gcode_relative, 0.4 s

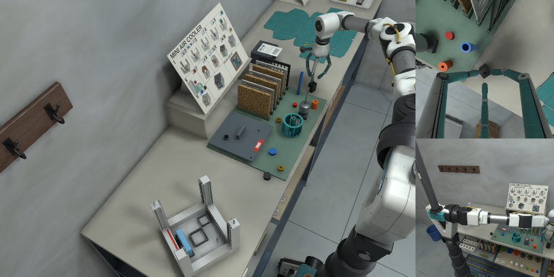R 400 -775 89, 0 0 -100, 4 -100 0, 33, tips 0 -23 199, 20 11 200, -20 12 200. Base. Camera 160 542 1217, 36 -52 -78, -87 -49 -7

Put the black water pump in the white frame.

G91 G1 X-1.1 Y-0.2 Z-19.9 A0.0 B0.0 C0.0 S16.6
M100 (thumb) 0.0 5.6 1.0
M100 (index) -4.7 -3.0 0.0
M100 (middle) 6.5 -4.0 0.0
